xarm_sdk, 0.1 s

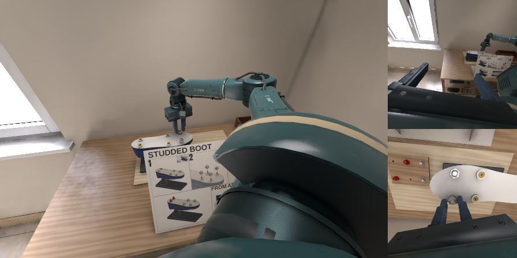R 471 -497 179, 0 1 -100, 43 90 1, 25. L 266 311 600, 64 -62 -45, -74 -66 -13, 110. Base. Head -54 38. Camera 80 -70 631, 46 -64 -62, -81 -59 0
right.set_servo_cartesian([471.4, -497.0, 179.1, 179.3, -0.1, 154.7])
right.set_gripper_position(194)
left.set_servo_cartesian([266.5, 310.7, 600.2, -163.8, -62.1, -62.4])
left.set_gripper_position(850)
base.move(0.0, 0.0, 0.0)
head.move(-54.0, 38.0)

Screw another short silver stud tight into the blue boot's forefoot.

right.set_servo_cartesian([471.7, -497.0, 179.2, 179.4, -0.1, 154.7])
right.set_gripper_position(86)
left.set_servo_cartesian([266.4, 310.6, 600.2, -163.8, -62.1, -62.4])
base.move(0.1, 0.1, 0.0)
